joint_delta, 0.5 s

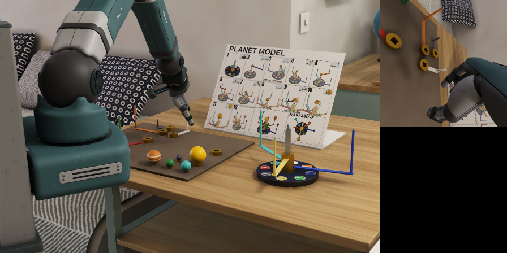R joints -47 49 92 -3 -35, 514 479 904, 37 -11 -92, 26 96 -1, 31, tips 15 15 124, 16 78 125, 6 43 74. Torso joints 677. Base. Camera -169 -1032 1372, 40 87 -29, 91 -42 -3

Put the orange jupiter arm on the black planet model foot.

R424620291609590500t500500500i500501500m500500500 B500500500
